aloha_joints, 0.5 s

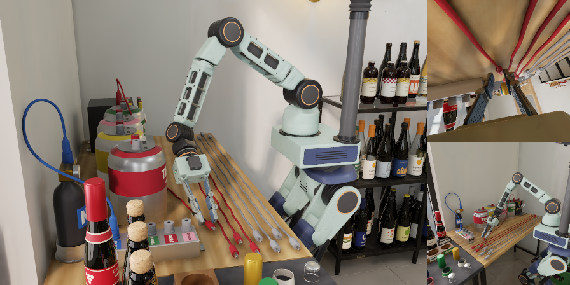R joints -6 50 11 105 69 47 34, 455 339 32, -13 77 -62, -99 -17 -1, 27. Torso joints 325. Base. Camera 671 1325 551, -22 -93 -29, -97 23 0
[-0.103, 0.875, 0.197, 1.835, 1.198, 0.819, 0.601, 0.20, 0.325, 0.000, 0.000, 0.000]

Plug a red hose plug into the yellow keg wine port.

[-0.102, 0.908, 0.198, 1.816, 1.203, 0.811, 0.584, 0.20, 0.325, 0.000, 0.000, 0.000]
